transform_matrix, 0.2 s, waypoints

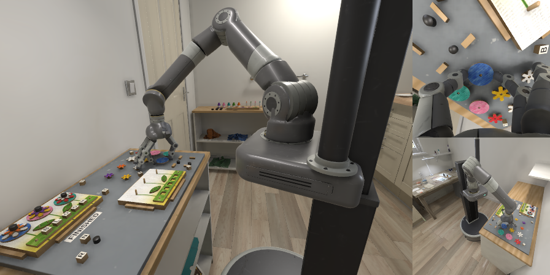R 579 39 39, 1 2 -100, 42 91 2, 55, tips 0 -41 176, 30 111 167, 0 37 178, -30 111 168. Base. Camera -38 593 401, 52 -79 -32, -84 -54 -5
matrix: -0.905 0.425 0.011 0.579 0.425 0.905 0.018 0.039 -0.003 0.021 -1.000 0.039; gripper: 0.055; thumb: 0.000 -0.041 0.176; index: 0.030 0.111 0.167; middle: 0.000 0.037 0.178; ring: -0.030 0.111 0.168
base: 0.000 0.000 0.000

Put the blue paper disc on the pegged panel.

matrix: -0.905 0.425 0.013 0.579 0.425 0.905 0.021 0.039 -0.003 0.024 -1.000 0.049; gripper: 0.040; thumb: 0.000 -0.038 0.176; middle: 0.000 0.033 0.178; ring: -0.030 0.110 0.168
